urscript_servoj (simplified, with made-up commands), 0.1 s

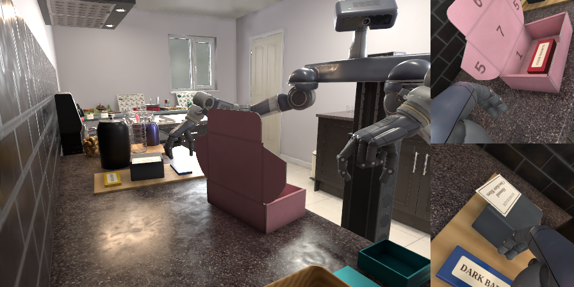R joints 60 74 -71 83 58 -72 25, 592 -351 75, 0 3 -100, 99 -10 -1, 68, tips 15 6 125, 24 89 126, 6 89 126, -10 40 66, -22 39 60. L joints 70 58 -41 107 79 -101 -17, 431 312 151, 6 -6 -100, -81 58 -9, 62, tips 15 -8 124, 24 -85 125, 6 -85 125, -10 -40 66, -21 -39 59. Torso joints 574. Base. Camera 974 643 350, -47 -86 -22, -88 48 -2
right: servoj([1.0395, 1.2896, -1.2408, 1.4459, 1.0074, -1.2495, 0.4282])
right: rq_move(74)
right: set_thumb([0.015, 0.006, 0.125])
right: set_index([0.024, 0.089, 0.126])
right: set_middle([0.006, 0.089, 0.126])
right: set_ring([-0.010, 0.040, 0.066])
right: set_little([-0.022, 0.039, 0.060])
left: servoj([1.2259, 1.0074, -0.7192, 1.8700, 1.3807, -1.7609, -0.3038])
left: rq_move(90)
left: set_thumb([0.015, -0.008, 0.124])
left: set_index([0.024, -0.085, 0.125])
left: set_middle([0.006, -0.085, 0.125])
left: set_ring([-0.010, -0.040, 0.066])
left: set_little([-0.021, -0.039, 0.059])
set_torso([0.574])
set_base([0.000, 0.000, 0.0000])

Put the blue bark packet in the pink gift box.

right: servoj([1.0329, 1.2796, -1.2562, 1.4435, 0.9837, -1.2415, 0.4328])
right: rq_move(73)
right: set_thumb([0.015, 0.005, 0.125])
right: set_little([-0.021, 0.039, 0.059])
left: servoj([1.2250, 1.0077, -0.7195, 1.8693, 1.3802, -1.7604, -0.3036])
left: rq_move(91)
left: set_thumb([0.014, -0.008, 0.124])
left: set_index([0.024, -0.086, 0.125])
set_base([0.000, 0.000, -0.0001])
